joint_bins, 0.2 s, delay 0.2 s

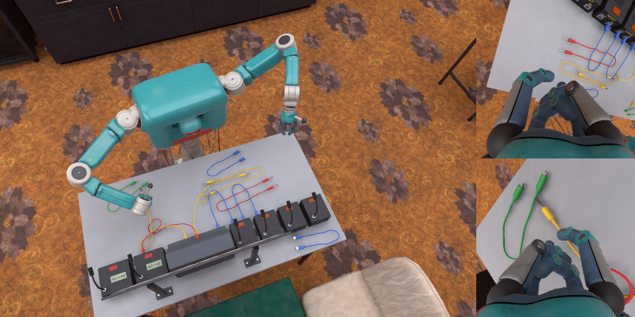R joints 71 74 -90 109 -71 85 -135, 304 -349 80, -51 1 -86, 86 -1 -51, 0, tips 0 18 96, 12 0 123, 0 -16 69, -12 0 123. L joints 81 118 -72 129 -71 63 6, 361 415 293, 38 -17 -91, 82 -38 42, 0, tips 0 -18 96, 12 0 123, 0 16 68, -12 0 123. Torso joints 501. Base. Camera 1033 -185 1659, -42 21 -88, 42 91 1

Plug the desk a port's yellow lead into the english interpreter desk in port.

128 128 128 128 128 128 128 0 128 128 128 128 128 128 128 128 128 128 128 128 128 128 128 128 128 128 128 0 128 128 128 128 128 128 128 128 128 128 128 128 128 128 128 128
